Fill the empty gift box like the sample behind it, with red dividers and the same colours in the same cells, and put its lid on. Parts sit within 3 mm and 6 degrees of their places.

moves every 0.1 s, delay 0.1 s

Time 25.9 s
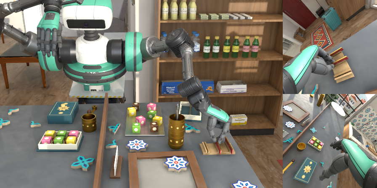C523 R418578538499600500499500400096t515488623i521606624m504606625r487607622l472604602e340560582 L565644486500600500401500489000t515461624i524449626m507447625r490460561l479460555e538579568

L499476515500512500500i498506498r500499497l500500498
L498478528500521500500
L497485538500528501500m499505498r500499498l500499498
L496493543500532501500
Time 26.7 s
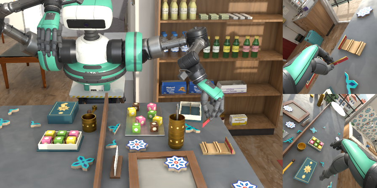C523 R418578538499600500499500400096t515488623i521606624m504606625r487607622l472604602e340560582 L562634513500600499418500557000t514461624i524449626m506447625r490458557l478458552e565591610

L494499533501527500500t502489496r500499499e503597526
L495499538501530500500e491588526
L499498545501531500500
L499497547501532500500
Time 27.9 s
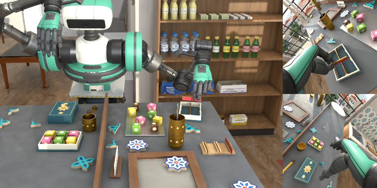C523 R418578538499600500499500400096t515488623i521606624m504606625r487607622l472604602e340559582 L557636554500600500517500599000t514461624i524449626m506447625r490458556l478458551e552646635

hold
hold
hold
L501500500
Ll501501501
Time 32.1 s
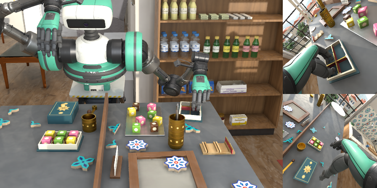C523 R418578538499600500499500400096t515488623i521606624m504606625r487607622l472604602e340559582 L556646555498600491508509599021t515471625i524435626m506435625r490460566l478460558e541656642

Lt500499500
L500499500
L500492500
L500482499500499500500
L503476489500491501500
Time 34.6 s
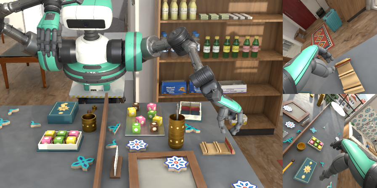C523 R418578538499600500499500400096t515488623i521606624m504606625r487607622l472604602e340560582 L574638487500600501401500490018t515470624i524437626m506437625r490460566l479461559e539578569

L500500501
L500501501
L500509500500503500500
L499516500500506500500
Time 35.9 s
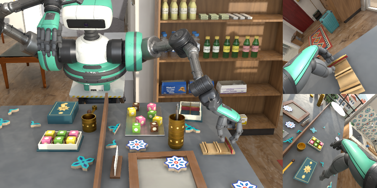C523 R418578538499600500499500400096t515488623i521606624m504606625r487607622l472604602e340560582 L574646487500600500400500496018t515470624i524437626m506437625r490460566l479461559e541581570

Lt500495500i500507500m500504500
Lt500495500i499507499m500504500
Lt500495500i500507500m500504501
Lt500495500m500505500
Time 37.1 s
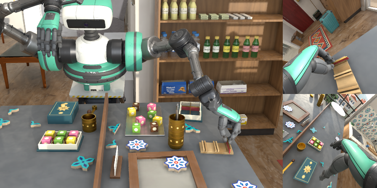C523 R418578538499600500499500400096t515488623i521606624m504606625r487607622l472604602e340560582 L574646487500600500400500496000t515460624i525449626m507446625r491460562l479461556e541581570

Lt502488496r500500497l500500498
hold
Lr499500497l500500498
L500494501
L500484502500501500500
L498477508500507500500m499505497r500499498l500499498
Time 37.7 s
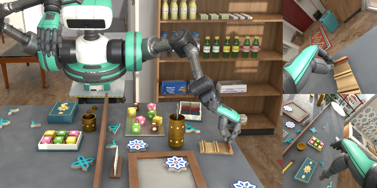C523 R418578538499600500499500400096t515488623i521606624m504606625r487607622l472604602e340560582 L574645487500600500400500496000t515460624i525449626m507446625r490460558l479461553e541580570

L494476521500517500500
L491482532500527500500
L488490539500533500500r500498499l500499499
L486497541500536500500
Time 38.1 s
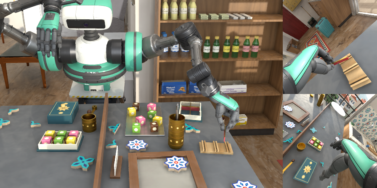C523 R418578538499600500499500400096t515488623i521606624m504606625r487607622l472604602e340560582 L572637494501600500402501518000t515460624i525449626m506446625r490459557l478460551e550575584

L485499541501537501500
L485499539501535501500
L485499535501533500500e517594541
L486500534501532500500e502595529
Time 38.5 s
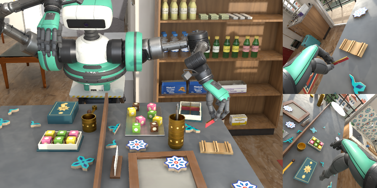C523 R418578538499600500499500400096t515488623i521606624m504606625r487607622l472604602e340560582 L566635512500600500426500567000t515460624i525449626m506446625r490458556l478459551e567603614

L489500538501533500500e490581525
L489500542501534500500
L489498543501535500500
L489499542502536500500
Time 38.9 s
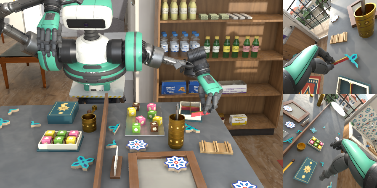C523 R418578538499600500499500400096t515488623i521606624m504606625r487607622l472604602e340559582 L560635527500600499465501594000t515460624i525449626m506446625r490458556l478459551e561632624

L489500540502535500500
L489503535501531500500
L493510525501521500500
L497514514502512501500
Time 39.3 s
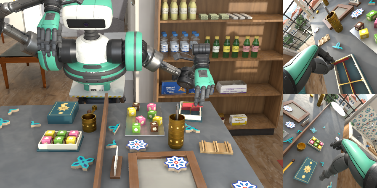C523 R418578538499600500499500400096t515488623i521606624m504606625r487607622l472604602e340559582 L555635542501600499510501599000t515460624i525449626m506446625r490458556l478459551e555643629

L499511506502505501500
hold
hold
hold
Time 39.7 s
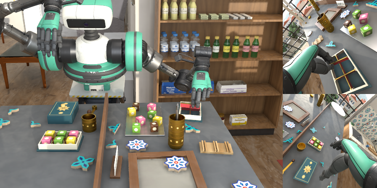C523 R418578538499600500499500400096t515488623i521606624m504606625r487607622l472604602e340559582 L554639544500600500517500599000t515460624i525449626m506446625r490458556l478459551e554644630

Lt503488496r499499500l501501502
Li498506498
hold
Ll501501501
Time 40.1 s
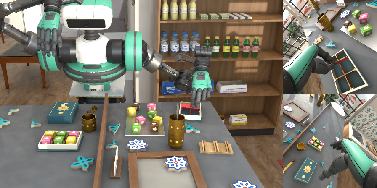C523 R418578538499600500499500400096t515488623i521606624m504606625r487607622l472604602e340559582 L555639544500600501517499599000t515460624i525448626m506446625r489457556l479460552e554644630

hold
Lr500500499
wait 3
L501502501498497501500
L502504502497494501500
L502506502497492502500
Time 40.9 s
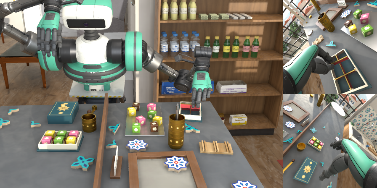C523 R418578538499600500499500400096t515488623i521606624m504606625r487607622l472604602e340559582 L555639544499600498513502599000t515460624i525448626m506446625r490457556l479460553e553646632

L501506501497493502500
L500507500
L500509500
L500512500
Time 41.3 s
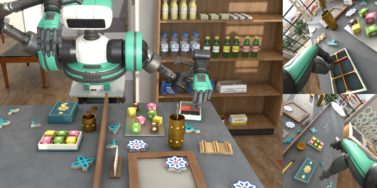C523 R418578538499600500499500400096t515488623i521606624m504606625r487607622l472604602e340559582 L555642544498600496506505600000t515460624i525448626m506446625r490457556l479460553e550649633

L500514501
L500509501
hold
L500500500
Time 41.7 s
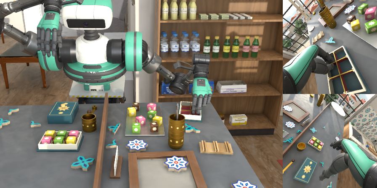C523 R418578538499600500499500400096t515488623i521606624m504606625r487607622l472604602e340559582 L555646545498600496507505600000t515460624i525448626m506446625r490457556l479460553e548651635

hold
Lt502491497i499505498m500504498l500501501
Lt501497499i500502499m500501499l500500501
Lt500501500i500499500m500499500l500499500
Lt500501500i500499500m500499500l500499500
Lt500502500i500498500m500498500
Lt500502500i500496501m500497500
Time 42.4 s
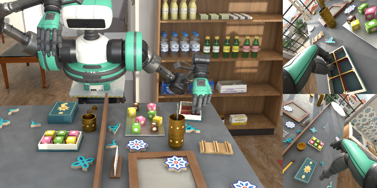C523 R418578538499600500499500400096t515488623i521606624m504606625r487607622l472604602e340559582 L555646545498600496507504600001t515462625i525447626m506445625r490457556l478460553e548651635

Lt500505500i499494500m500494500r500501502l501500501
Lt500510500i499490500m500489501l501500502
Lt500515500i500485499m500485501r500502506
Lt500518500i499482499m500488500r500501504l501502503
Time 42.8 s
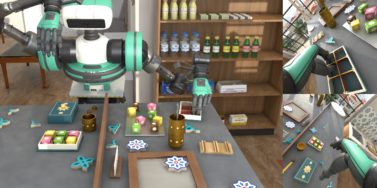C523 R418578538499600500499500400096t515488623i521606624m504606625r487607622l472604602e340559582 L555646545498600496507504600012t515467625i524441626m506438625r490458557l478460554e548651635

Lt500498500i499501500m500502500l501502503
Li499507500m500508500r500500502
Lr500500502l500500502
Lr500500502
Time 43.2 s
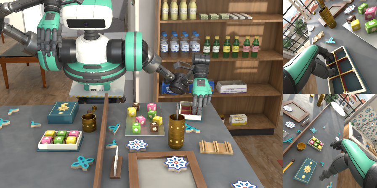C523 R418578538499600500499500400096t515488623i521606624m504606625r487607622l472604602e340559582 L555646545498600496507505600025t515474625i523434626m506433625r490459562l479462557e548651635

L500495500r500500502
L500488500r500500502l501499501
L500478500
L500470500r500500501l500499501
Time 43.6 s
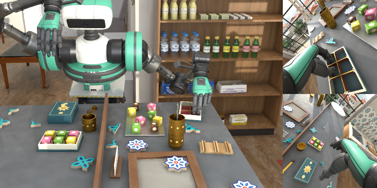C523 R418578538499600500499500400096t515488623i521606624m504606625r487607622l472604602e340559582 L555643545498600496507505600018t515470625i523437626m506437625r490459565l479461559e550649633

L499469500r500501501
L500475500
L500484501
hold
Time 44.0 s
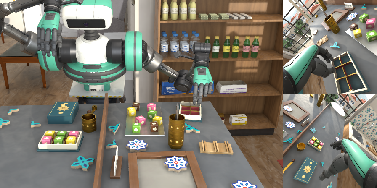C523 R418578538499600500499500400096t515488623i521606624m504606625r487607622l472604602e340559582 L555632545498600496507505600018t515470625i523437626m506437625r490460566l478461560e555644629

L500498500
hold
hold
B497499504
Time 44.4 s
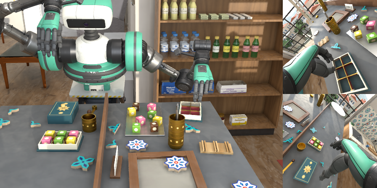C523 R418578538499600500499500400096t515488623i521606624m504606625r487607622l472604602e340559582 L555631545498600496507505600018t515470625i523437626m506437625r490460566l478461560e555643629

B488497516
B475494533
B462490550
B452487562
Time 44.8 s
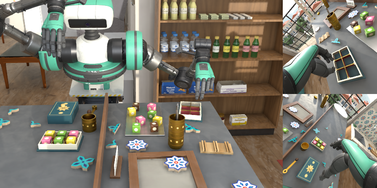C523 R425578544499600501507501400096t515488623i521606624m504606625r487607622l472604602e343559583 L561632562498600496498504600018t515470625i523437626m506437625r490460566l478461560e553643647

B447485569
B446484571
B449485568
B455487560
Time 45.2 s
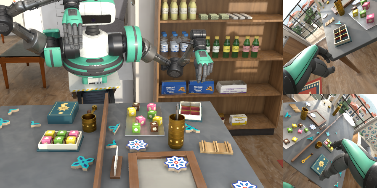C523 R437578566499600500527500404096t515488623i521606624m504606625r487607622l472604602e350559587 L567631611499600495479505598018t515470625i523437626m506437625r490460566l478461560e543643691

B465490547
B477494531
hold
hold
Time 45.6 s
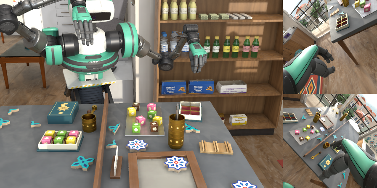C523 R441577578500600499536500407096t515488623i521606624m504606625r487607622l472604602e353559589 L566631634500600494469505595018t515470625i523437626m506437625r490460566l478461560e535644712

hold
hold
hold
hold
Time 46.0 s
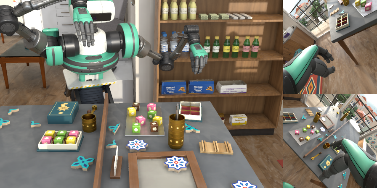C523 R442578576499600500536500407096t515488623i521606624m504606625r487607622l472604602e353559589 L567631632499600495470504595018t515470625i523437626m506437625r490460566l478461560e536643711

hold
hold
hold
hold
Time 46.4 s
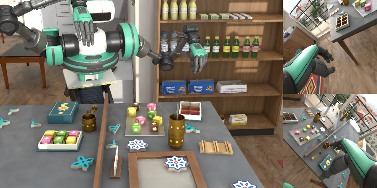C523 R442578576499600500536500407096t515488623i521606624m504606625r487607622l472604602e353559589 L567631633499600495470504595018t515470625i523437626m506437625r490460566l478461560e535643711

hold
Le500503497
Le499507491
Le499510486
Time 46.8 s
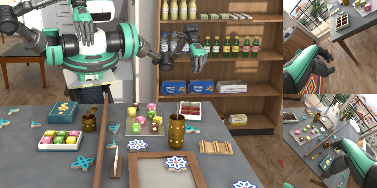C523 R442578576499600500536500407096t515488623i521606624m504606625r487607622l472604602e353559589 L567631633499600495470504595018t515470625i523437626m506437625r490460566l478461560e535645710

R498500499 L499499498t500502500i500497500m500497500e499510484
R490503496 L494500491t500508500i500492500m500492500e501508484
R480504491 L487499481500499500500t500511500i500489500m500489500e504501488
R466508484 L479499468501497500500
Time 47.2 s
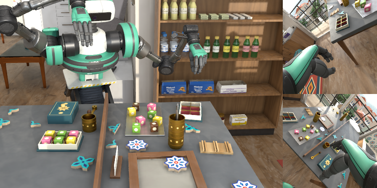C523 R439579575499600500536500407096t515488623i521606624m504606625r487607622l472604602e351560589 L565631630499600495470505595028t515475625i523432626m506431625r490460566l478461560e535647705

R456510480 L473498459501497500500
R449512477 L468498452500497500500
R448512476 L467498450500497500500
R449512476 L467498451500496500500
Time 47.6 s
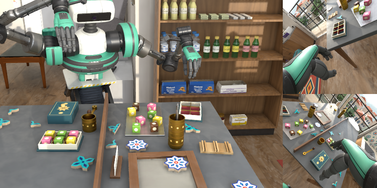C523 R421583567500600500536500407096t515488623i521606624m504606625r487607622l472604602e337570591 L554631613499600497465503594041t515481625i523425626m506425625r490460566l478461560e541642701

R451511478 L469498453
R457509481 L473499458499497500500
R463508484 L478499465499497501500
R467508485 L481499469499497501500
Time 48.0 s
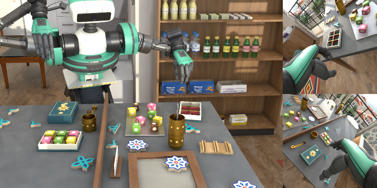C523 R401587557500600500536500407096t515488623i521606624m504606625r487607622l472604602e322585598 L542631594500600498460502592041t515481625i523425626m506425625r490460566l478461560e552621691

R463509483 L477499464499497501500
R455511479 L472499456500497500500
R450512476 L467498450500497500500
R450511477 L465498448500497500500
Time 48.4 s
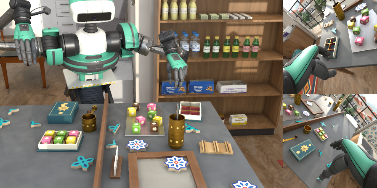C523 R384592549500600500536500407096t515488623i521606624m504606625r487607622l472604602e315594605 L531631577499600498457501590041t515481625i523425626m506425625r490460566l478461560e549628667

R459509482 L466498449500496499500
R471506487 L467499450500496499500
R483503493 L467499450500496500500
R493501497 L468499450500497500500
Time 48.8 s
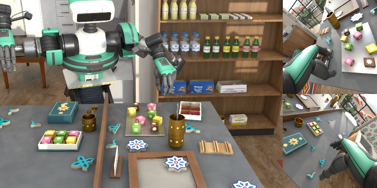C523 R371595543500600500536500407096t515488623i521606624m504606625r487607622l472604602e312598610 L518630556500600499452501588041t515481625i523425626m506425625r490460566l478461560e538627642

L468499449500497500500
L468499449500496500500
L468500451499496500500
L470502455499497500500e465482469
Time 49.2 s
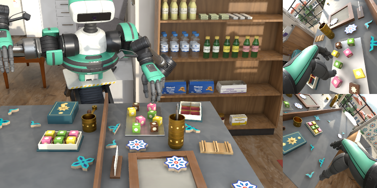C523 R371595543500600500536500407096t515488623i521606624m504606625r487607622l472604602e312598610 L504630535500600500447500585041t515481625i523425626m506425625r490460566l478461560e523621624

L478507465499498500500
L488513479499498501500
L496514491
hold
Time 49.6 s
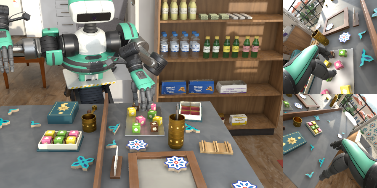C523 R371595543500600500536500407096t515488623i521606624m504606625r487607622l472604602e312599610 L498634525500600500445500584041t515481625i523425626m506425625r490460566l478461560e515619618

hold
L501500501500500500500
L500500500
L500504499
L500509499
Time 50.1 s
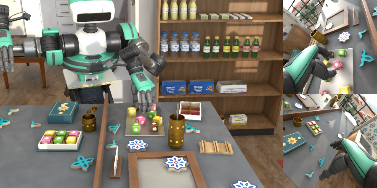C523 R371595543500600500536500407096t515488623i521606624m504606625r487607622l472604602e312599610 L498634525500600500445500584041t515481625i523425626m506425625r490460566l478461560e515619618

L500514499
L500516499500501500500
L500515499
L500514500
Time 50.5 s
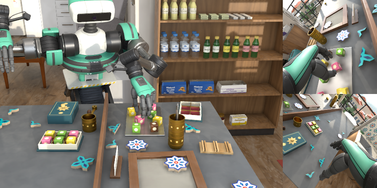C523 R371595543500600500536500407096t515488623i521606624m504606625r487607622l472604602e312599610 L498640524500600500446500584041t515481625i523425626m506425625r490460566l478461560e515622619

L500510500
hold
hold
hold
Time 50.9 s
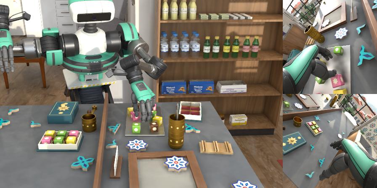C523 R371595543500600500536500407096t515488623i521606624m504606625r487607622l472604602e312599610 L498643524500600500446500584041t515481625i523425626m506425625r490460566l478461560e515624620

L500494501
L500488501
L500483500
L500483500
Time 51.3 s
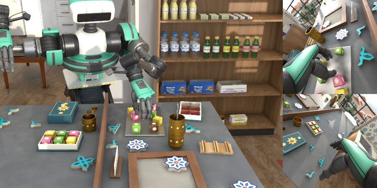C523 R371595543500600500536500407096t515488623i521606624m504606625r487607622l472604602e312599610 L498640524500600500446500584041t515481625i523425626m506425625r490460566l478461560e515622619

L500484500
L500487500
L500492500
L500497501
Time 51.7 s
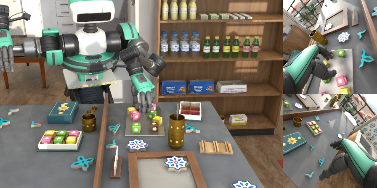C523 R371595543500600500536500407096t515488623i521606624m504606625r487607622l472604602e312599610 L498635524500600500446500584041t515481625i523425626m506425625r490460566l478461560e515619618

hold
hold
L499499502500506500500
L498498504500513500500
L497497506500522500500
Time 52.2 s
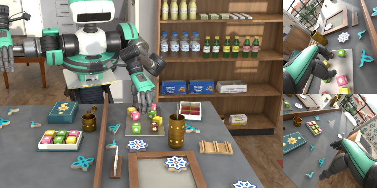C523 R371595543500600500536500407096t515488623i521606624m504606625r487607622l472604602e312599610 L498634524500600500448500586041t515481625i523425626m506425625r490460566l478461560e515619618

L497497507500529500500
L496496509500534500500e517503512
L496496510500535500500
L496495510500536500500
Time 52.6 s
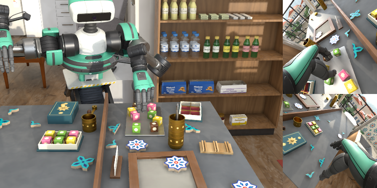C523 R371595543500600500536500407096t515488623i521606624m504606625r487607622l472604602e312598610 L496633528501600500490500599041t515481625i523425626m506425625r490460566l478461560e522621623

L496496509500536500500
L496496509500537500500
L496496509500537500500
L496496510500536500500
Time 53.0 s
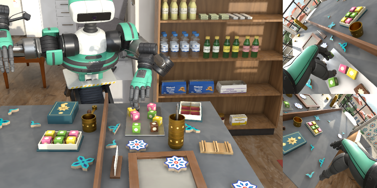C523 R371595543500600500536500407096t515488623i521606624m504606625r487607622l472604602e312598610 L494632532501600500541500591041t515481625i523425626m506425625r490460566l478461560e524621624

L495496510500536500500
L495497509500535500500
L496498508500532500500
L497506506500522500500
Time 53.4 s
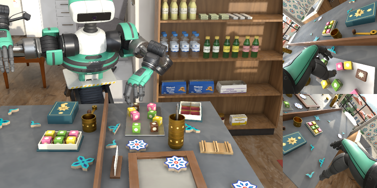C523 R371595543500600500536500407096t515488623i521606624m504606625r487607622l472604602e312598610 L492630535500600500579500561041t515481625i523425626m506425625r490460566l478461560e521617621

L499514504500513500500
L500512502
hold
hold
